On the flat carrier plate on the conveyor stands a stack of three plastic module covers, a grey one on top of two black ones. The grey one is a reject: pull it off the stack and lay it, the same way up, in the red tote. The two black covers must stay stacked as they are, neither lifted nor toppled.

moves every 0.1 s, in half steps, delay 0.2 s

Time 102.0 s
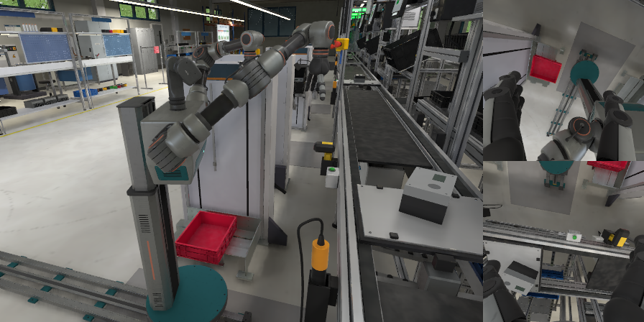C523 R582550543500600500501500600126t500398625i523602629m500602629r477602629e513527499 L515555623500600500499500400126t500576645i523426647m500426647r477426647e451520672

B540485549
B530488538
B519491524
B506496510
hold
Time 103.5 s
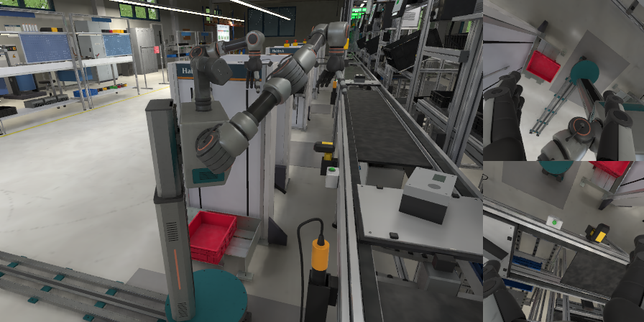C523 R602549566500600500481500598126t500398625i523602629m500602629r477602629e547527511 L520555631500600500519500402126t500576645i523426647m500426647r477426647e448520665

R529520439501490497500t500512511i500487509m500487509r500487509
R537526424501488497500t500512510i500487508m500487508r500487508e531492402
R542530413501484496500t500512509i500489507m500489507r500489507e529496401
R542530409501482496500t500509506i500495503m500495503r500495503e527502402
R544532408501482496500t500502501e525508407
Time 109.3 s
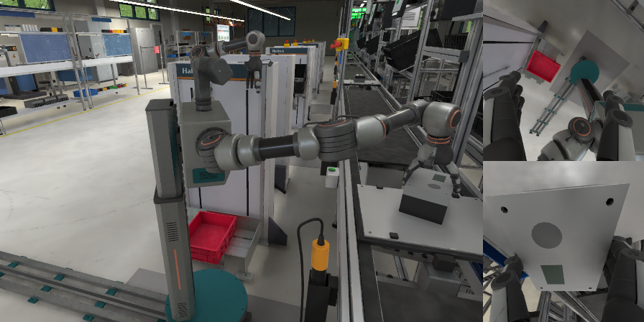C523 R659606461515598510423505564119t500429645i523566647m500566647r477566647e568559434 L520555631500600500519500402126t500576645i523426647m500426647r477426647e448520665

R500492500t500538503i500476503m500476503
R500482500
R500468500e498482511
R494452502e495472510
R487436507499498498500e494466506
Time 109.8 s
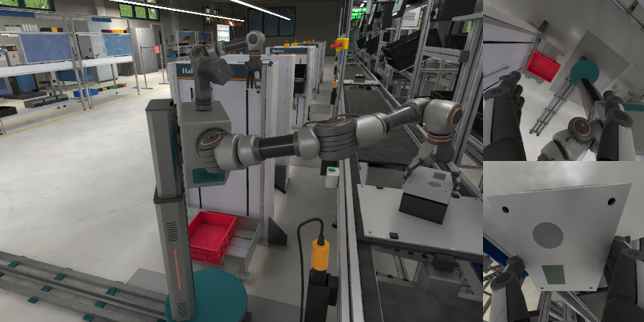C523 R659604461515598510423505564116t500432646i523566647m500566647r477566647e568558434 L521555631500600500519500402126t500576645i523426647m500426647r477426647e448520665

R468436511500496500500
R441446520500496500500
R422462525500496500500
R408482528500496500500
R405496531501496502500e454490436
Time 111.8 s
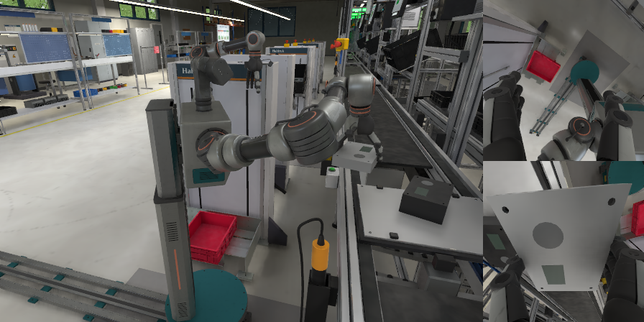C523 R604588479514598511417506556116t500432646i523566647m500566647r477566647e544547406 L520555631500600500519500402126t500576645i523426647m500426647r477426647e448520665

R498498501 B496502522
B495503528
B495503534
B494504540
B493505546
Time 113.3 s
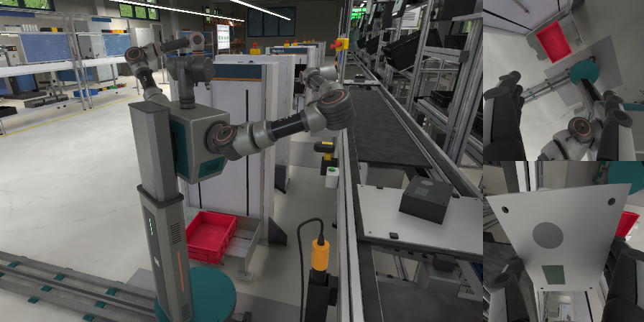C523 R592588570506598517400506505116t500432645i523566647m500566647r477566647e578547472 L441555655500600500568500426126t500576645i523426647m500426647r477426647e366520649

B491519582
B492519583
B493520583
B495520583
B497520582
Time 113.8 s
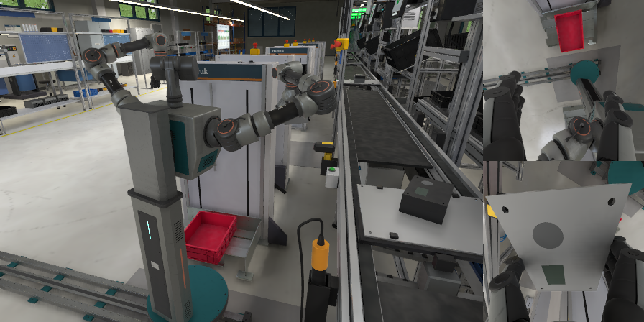C523 R565588615501598517403506476116t500432645i523566647m500566647r477566647e580547522 L397555654500600500586500448126t500576645i523426647m500426647r477426647e323520623

B498520580
B498520578
B500519576
B502517574
B502516571
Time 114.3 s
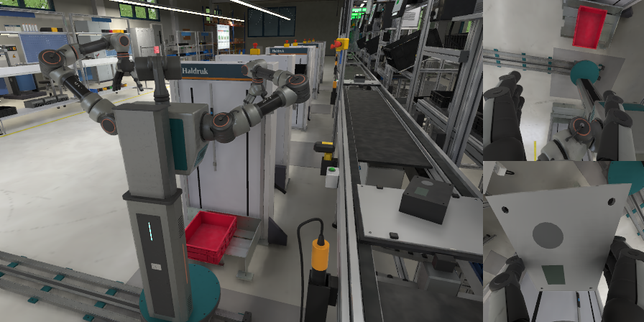C523 R519588660495598517417505445116t500432645i523566647m500566647r477566647e566547573 L347555641500600500598500480126t500576645i523426647m500426647r477426647e290520590

B502515567
B503513562
B504511557
B503510553
B503509548
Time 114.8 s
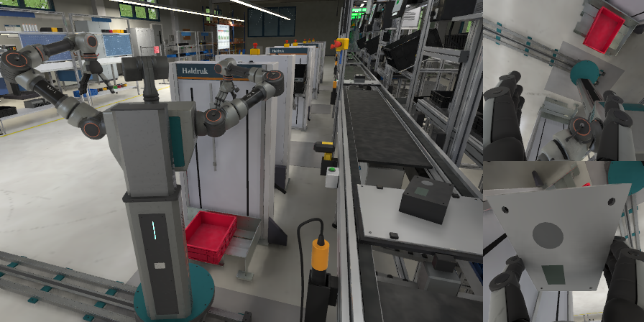C523 R476588685491598515434506425116t500432645i523566647m500566647r477566647e544547614 L316555622500600500600500506126t500576645i523426647m500426647r477426647e273520557

B504508543
B503507537
B502505531
B502503524
B502503518
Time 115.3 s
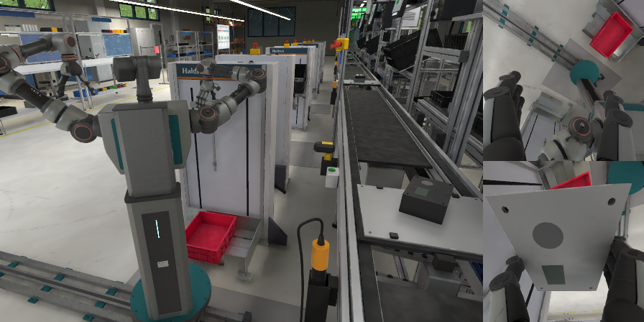C523 R447588696489598514447506415116t500432645i523566647m500566647r477566647e524547638 L299555606500600500597500523126t500576645i523426647m500426647r477426647e268520534

B501502512
B501501506
hold
hold
hold
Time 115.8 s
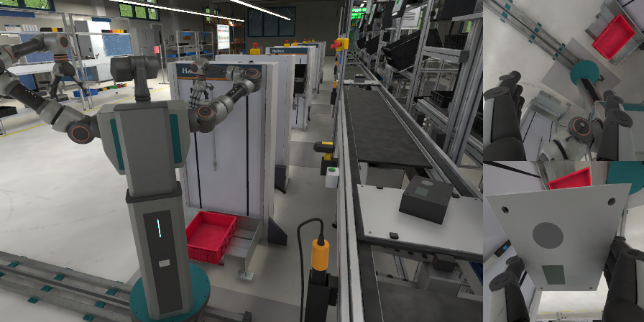C523 R438588699488598513452506413116t500432645i523566647m500566647r477566647e517547646 L295555601500600500596500528126t500576645i523426647m500426647r477426647e268520526

hold
hold
hold
R500502500 L500504500
R500512500e500512500 L500512500e500512500
R500522500e500524500 L500522500e500524500
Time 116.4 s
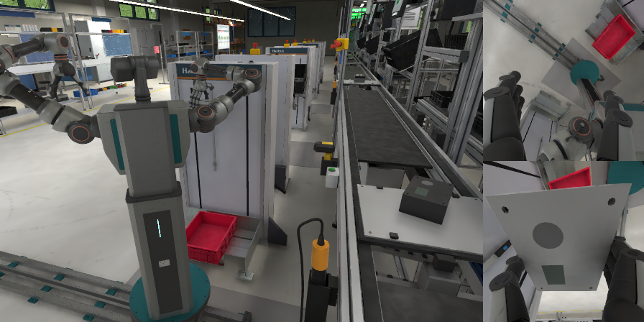C523 R438588698488598513452506413116t500432645i523566647m500566647r477566647e517547646 L295555602500600500596500528126t500576645i523426647m500426647r477426647e268520526

R500532500e500534500 L500532500e502534499
R500540500e500540500 L500540500e500540500
R500548500e502544499 L500548500e497544499
R500548500e503544501 L500550500e496544499
R500542500e500542500 L500544500e498542501
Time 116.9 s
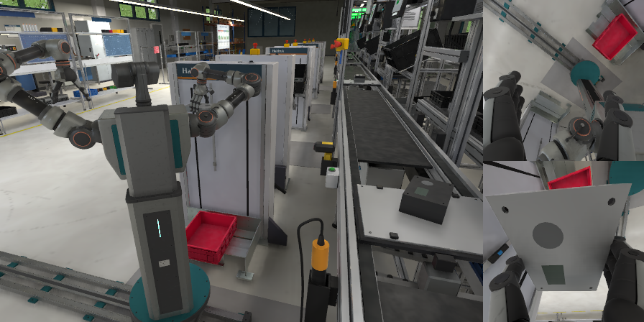C523 R438595698488598513452506413116t500432645i523566647m500566647r477566647e517555646 L295562601500600500596500528126t500576645i523426647m500426647r477426647e267527526

R500538500e500540500 L500540500e500540500
R500538500e500540500 L500540500e500540500
R500538500e500538500 L500538500e502538499
R500538500e500538500 L500538500e500540500
R500536500e500538500 L500538500e500540500
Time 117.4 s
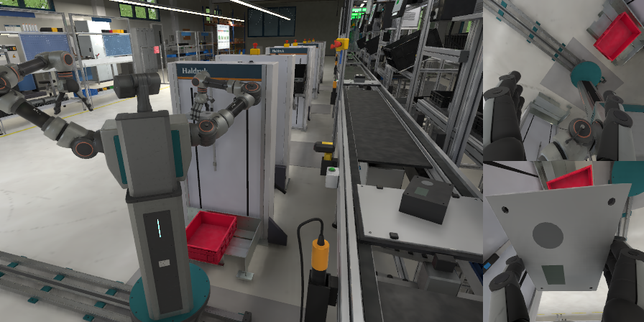C523 R438608698488598513452506413116t500432645i523566647m500566647r477566647e517566646 L295575602500600500596500528126t500576645i523426647m500426647r477426647e267539526

R500538500e500540500 L500540500e500540500
R500540500e500540500 L500542500e500540500
R500538500e500540500 L500538500e500540500
R500538500e500540500 L499538498e502540499
R500542500e500540500 L501542497e500542500
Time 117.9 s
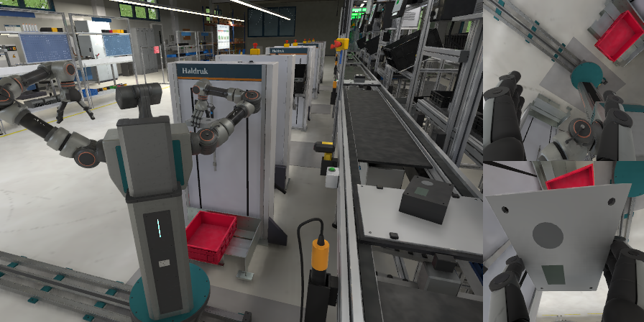C523 R438619699488598513452506413116t500432645i523566647m500566647r477566647e517577646 L295586602500600500596500528126t500576645i523426647m500426647r477426647e267550526

R499540498e500540500 L502540499e500540500
R500538500e500540500 L500540500e500538500
R500538500e500538500 L500538500e500538500
R500538500e500538500 L500538500e500538500
R500536500e500538500 L500536500e500538500
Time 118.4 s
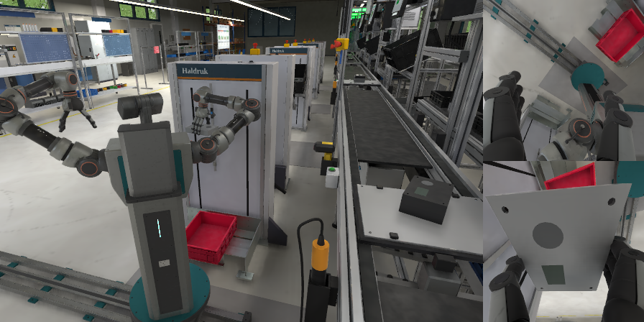C523 R438630699488598513452506413116t500432645i523566647m500566647r477566647e517589646 L295597601500600500596500528126t500576645i523426647m500426647r477426647e267561526

R500532500e499536498 L500534500e502538499
R500526500e497534499 L500526500e504536501
R500516500e497522499 L500516500e504522501
Rt500535504i500474503m500475503
hold
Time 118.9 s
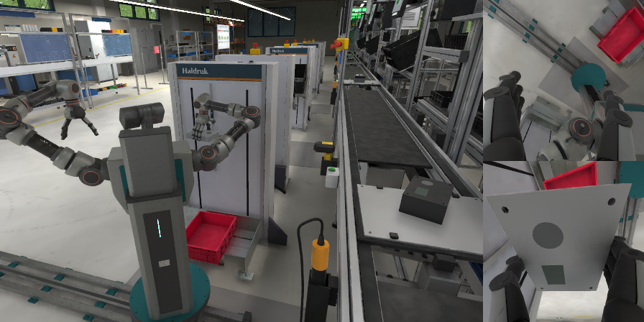C523 R438639699488598513452506413116t500432645i523566647m500566647r477566647e517599646 L295607601500600500596500528126t500576645i523426647m500426647r477426647e267571526

hold
hold
R499504498
R501520496
R500542494500498500500
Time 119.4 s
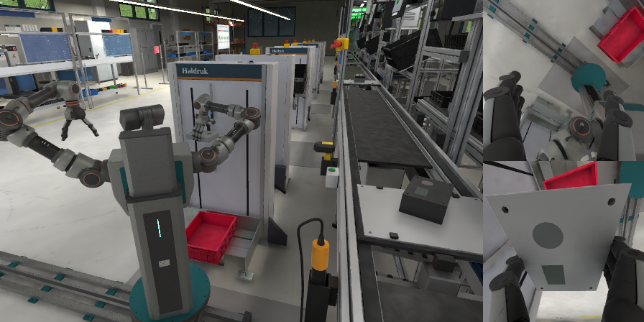C523 R438640699488598513452506413116t500432645i523566647m500566647r477565647e517600646 L295607602500600500596500528126t500576645i523426647m500426647r477426647e268572526

R500566494
R499584492500496500500
R500596487e515536501
R499602485500496500500e515536501
R499604485501496502500e510542505
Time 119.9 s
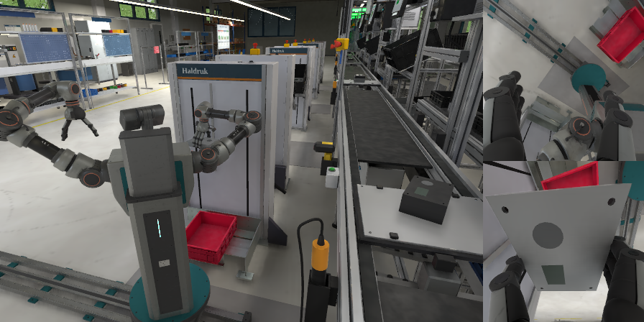C523 R438654697488598513453506412116t500432645i523566647m500566647r477565647e519606647 L295607602500600500596500528126t500576645i523426647m500426647r477426647e268572526

R500606487501496502500e508542506
R500606487500496500500e506540506
R499604485500496500500e503540508
R499604485501496502500e499544509
R499604485501496502500e497544510
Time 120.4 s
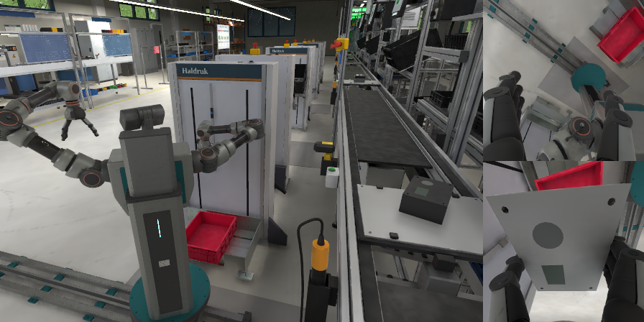C523 R438683693488598512456506410116t500432645i523566647m500566647r477565647e522617648 L295607602500600500596500528126t500576645i523426647m500426647r477426647e268572526

R500604487500496500500e497540510
R500604487500496500500e493544511
R500604487500496500500e490544514
R500604487501496502500e488544513 Le497496499
R500606487501496502500
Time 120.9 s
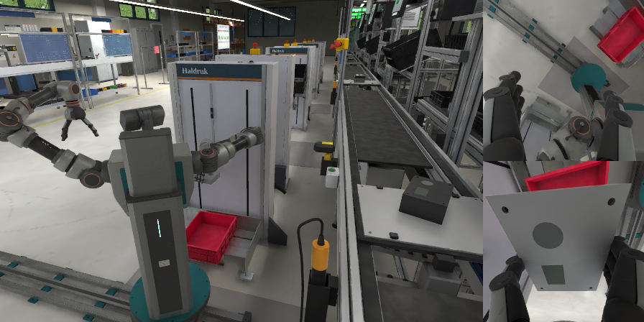C523 R438713689487598512460505409116t500432645i523566647m500566647r477565647e521629651 L295607602500600500596500528126t500576645i523426647m500426647r477426647e268573526

R499606490
R499604492502496499500
R501606491e484570503
R501606491501496502500
R500606494501496502500
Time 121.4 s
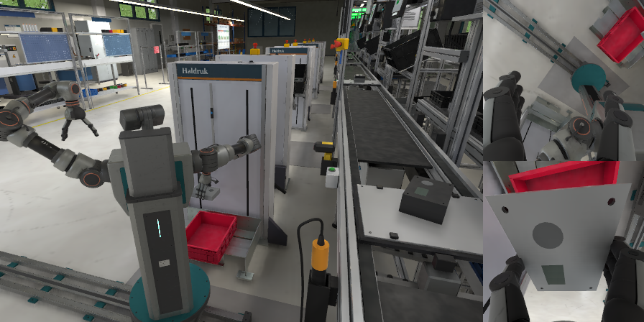C523 R437742686487598511464506407116t500432645i523566647m500566647r477565647e516643655 L295607602500600500596500528126t500576645i523426647m500426647r477426647e268572526

R501606496500496500500
R501604496
R501604496503496501500
R501606496503496501500
R501606497502496499500
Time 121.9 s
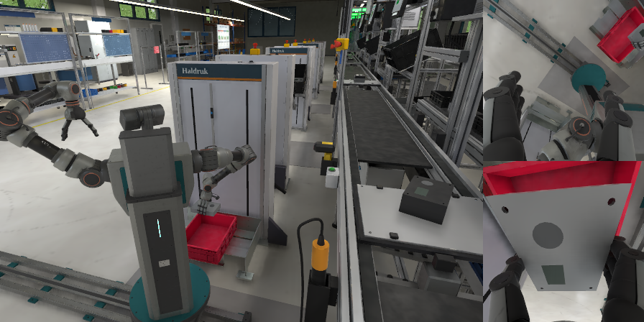C523 R437769684486599510467505406116t500432645i523566647m500566647r477565647e508661656 L295607602500600500596500528126t500576645i523426647m500426647r477426647e268572526

R500606500
R501606502500498500500
R501606502500498500500
R501604502502498499500
R501602502
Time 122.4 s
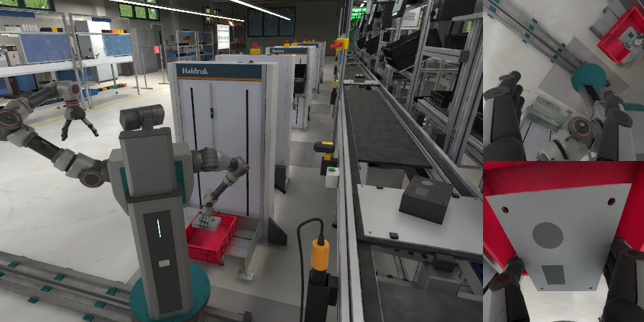C523 R437802683485598510470505405116t500432645i523566647m500566647r477565647e496679654 L295607602500600500596500528126t500576645i523426647m500426647r477426647e268572526

R501592502
R501578502
R501562502e446552466
R499548503e454546465
R501534502e461534473
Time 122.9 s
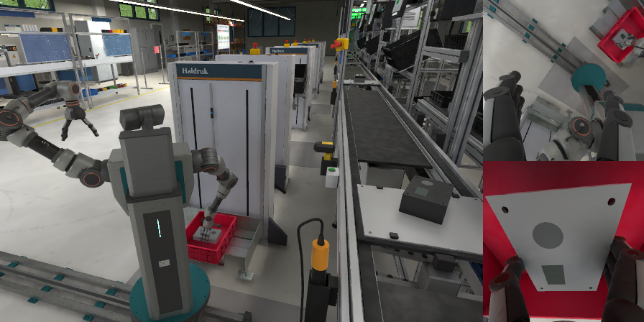C523 R437828683485598510472505404116t500432645i523566647m500566647r477565647e478697647 L295607602500600500596500528126t500576645i523426647m500426647r477426647e268572526

R501524502e467524480
R499516503e478518485
R499510503e485512488
hold
hold
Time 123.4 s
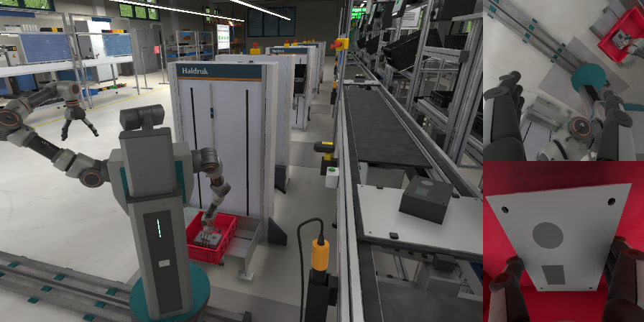C523 R437837683485598510471506404116t500432645i523566647m500566647r477565647e468706640 L295607602500600500596500528126t500576645i523426647m500426647r477426647e268572526

hold
R502506499
R502510499
hold
hold
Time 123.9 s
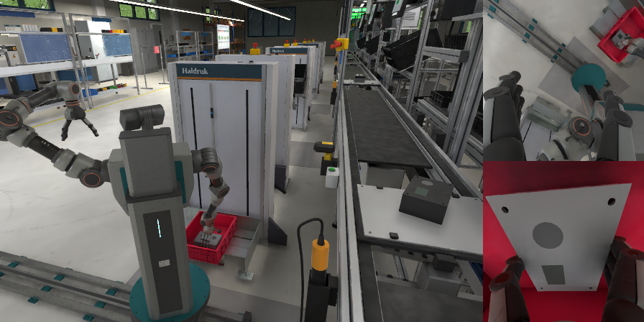C523 R437838683485598510471506404116t500432645i523566647m500566647r477565647e467707639 L295607601500600500596500528126t500576645i523426647m500426647r477426647e268572526

R500508500
L500500500
Rt500534504
Rt500526504i500480503m500481503r500482503
R500504500t500508502i500493501m500494501r500494501
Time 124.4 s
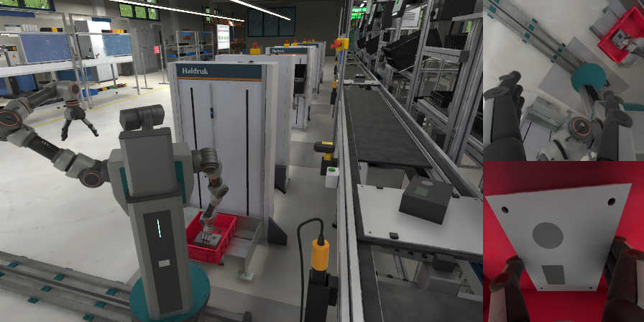C523 R437838683486599509471505404116t500432645i523566647m500566647r477565647e465707639 L295607601500600500596500528126t500576645i523426647m500426647r477426647e268572526

R500502500t500499500i500501500m500501500r500501500
Ri500502500m500502500r500502500
Rt500499500i500502500m500502500r500502500
Rt500499501i500502501m500502501r500502501
R500500500t500495500i500504501m500505500r500505500
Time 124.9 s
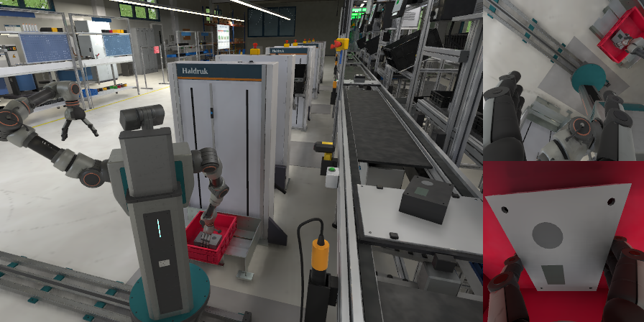C523 R437838683486599509471505404120t500429645i523567646m500567647r477567647e466707639 L295607601500600500596500528126t500576645i523426647m500426647r477426647e268572526

R500490500t500490496i500512497m500510497r500510497
R501478502t500491496
R501458502t500495498i500506498
R500440500i500501499
R500426500
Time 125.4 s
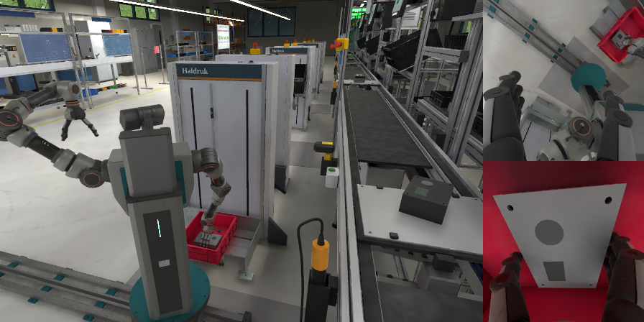C523 R437837683486598510471506404126t500423644i523576645m500575646r477575646e471705641 L295607601500600500596500528126t500576645i523426647m500426647r477426647e268572526

R500416500
R500412500e565440528
R501414502
R500422500
R500430500
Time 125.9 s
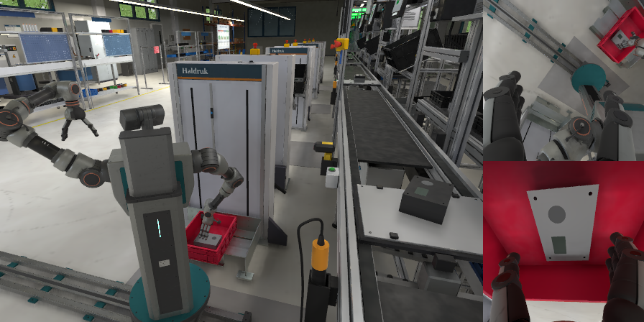C523 R437816683486598511471507404126t500419642i523579644m500579644r477578644e491692648 L295607601500600500596500528126t500576645i523426647m500426647r477426647e268572526

R500446500
R500462500
R500480500
hold
hold
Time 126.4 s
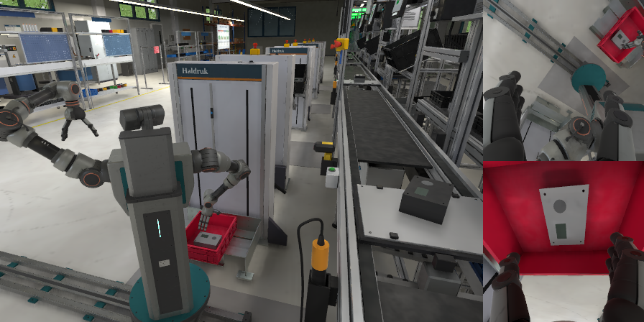C523 R437798683486598511471506404126t500419642i523579644m500579644r477578644e500681651 L295607601500600500596500528126t500576645i523426647m500426647r477426647e268572526

hold
hold
hold
hold
hold
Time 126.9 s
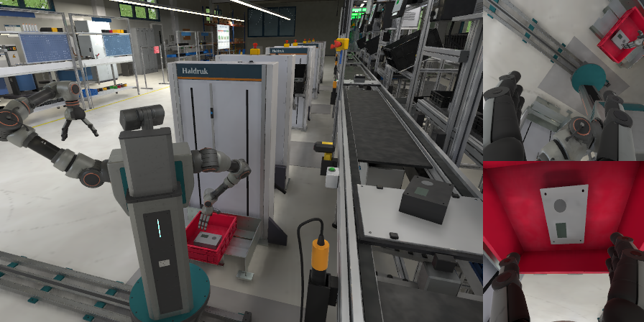C523 R437798684486598510471506404126t500419642i523579644m500579644r477578644e501680651 L295607601500600500596500528126t500576645i523426647m500426647r477426647e268572526

hold
hold
hold
hold
hold
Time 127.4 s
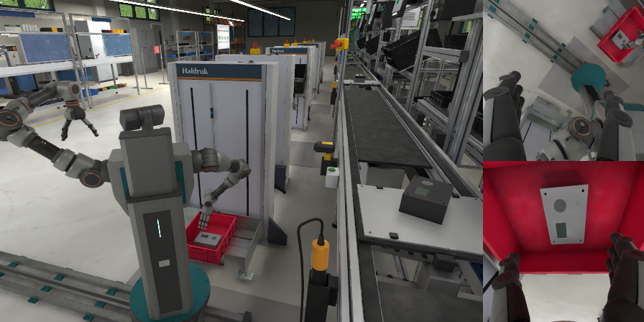C523 R437798684486598510471506404126t500419642i523579644m500579644r477578644e501680651 L295607601500600500596500528126t500576645i523426647m500426647r477426647e268572526

done
